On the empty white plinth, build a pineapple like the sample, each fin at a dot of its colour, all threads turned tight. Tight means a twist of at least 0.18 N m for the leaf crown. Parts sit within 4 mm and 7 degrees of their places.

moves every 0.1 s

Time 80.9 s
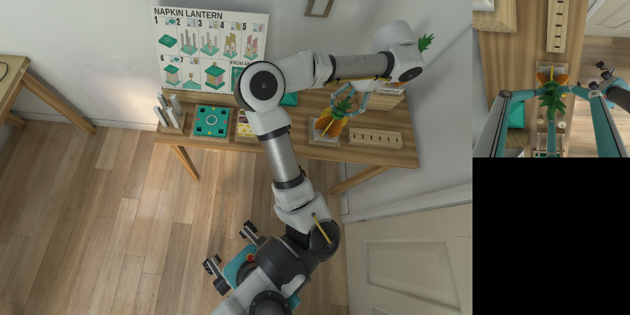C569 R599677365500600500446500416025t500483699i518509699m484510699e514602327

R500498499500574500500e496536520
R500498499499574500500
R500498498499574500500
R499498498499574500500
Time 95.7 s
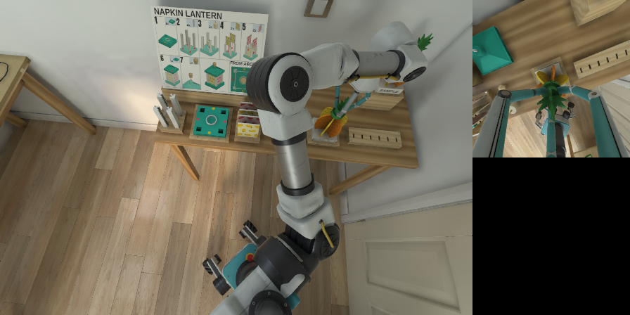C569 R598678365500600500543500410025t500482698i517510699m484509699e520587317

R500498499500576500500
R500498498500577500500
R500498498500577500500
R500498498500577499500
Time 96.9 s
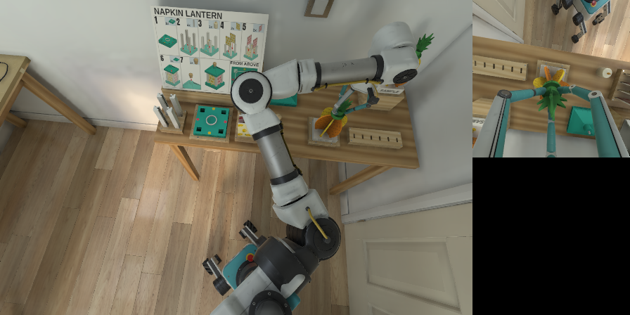C569 R599678364500600500416500555025t500482698i517510699m484509698e512619335

R500498498499577500500e504508505
R500498498499577500500e503501502
R500498499499577500500e505502503
R500498499500577500500e502497500
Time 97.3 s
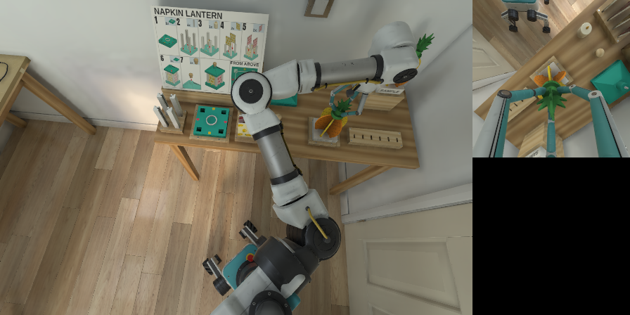C569 R599678364500600499487501599025t500482699i517510699m484509698e512620335

R500498498500577500500e503504503
R499498498500577499500e501501501
R500498498500577499500
R499497498500573500500e503515507
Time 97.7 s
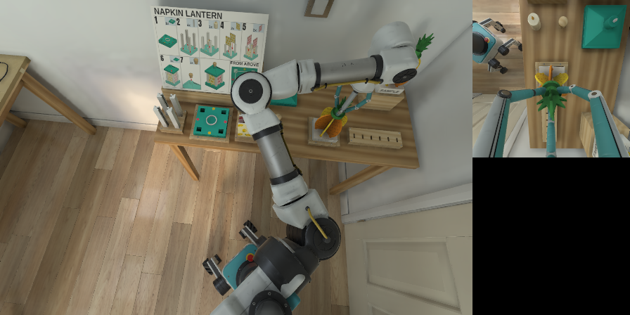C569 R598678364500600500567500574025t500482699i517510699m484509698e512620336

R500498498500553500500
R500497499500530500500
hold
hold
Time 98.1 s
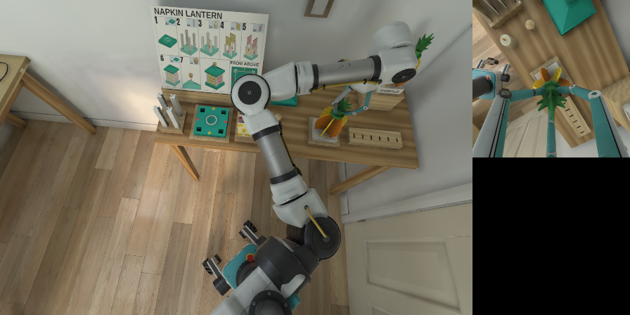C569 R598678364500600500593500537025t500482699i517510699m484509698e512624337

R500498498
hold
R500498498500499500500t500507498i490494496m508495497
R500498498500498500500t500501500i500500501m500500501
R500498498500496500500t500499500i501500500m499501500
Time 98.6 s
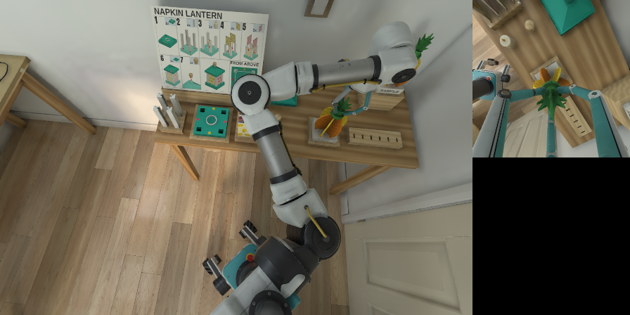C569 R598678364500600499593500537026t500481699i518510699m484509699e512624337

R500498498500496500500t500499500i501501500m499501500
R500498499500483500500t500498499i501501499m499501499
R500498499501462500500t500498500i502501500m498501500
R500498499501442500500t500492500i506503500m494504500e503477492
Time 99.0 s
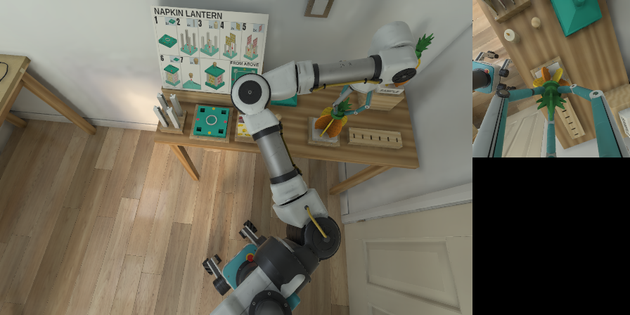C569 R599678364500600499588500547030t500479699i519511699m482510699e512622336

R500498498501430500500m494504501
R499498498500425500500e503468487
R499499498500424500500i502501500m497501500
R499499499500423500500i501501500
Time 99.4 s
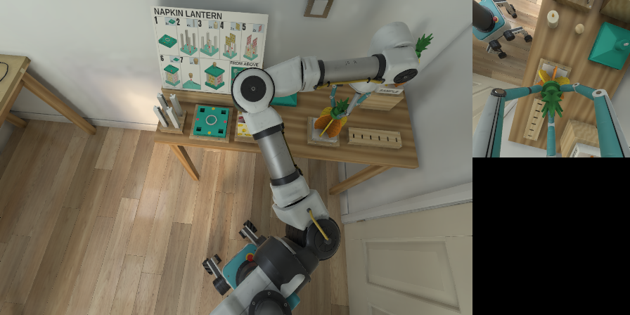C569 R598678365500600500521500598044t500471699i525514699m476514699e512612332

R500498499500423500500t500500501e510466485
R500498498500423500500
R500498498501423500500
R500498499501423500500e515466482
